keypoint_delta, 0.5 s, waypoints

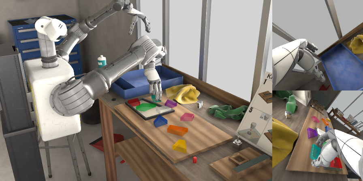R 82 640 1420, 0 100 -4, 20 -4 -98, 68, tips 12 9 134, 25 93 136, 7 93 136, -11 44 71. L 8 356 1744, 0 100 0, -90 0 -44, 104, tips 9 10 133, 25 -112 135, 6 -113 135, -11 -113 131. Camera 688, -2 39 92, 100 4 0

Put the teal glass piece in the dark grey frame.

R501507501500500495499500504t501504500i500498500m499497500r500500500 L500500500500500500500500500
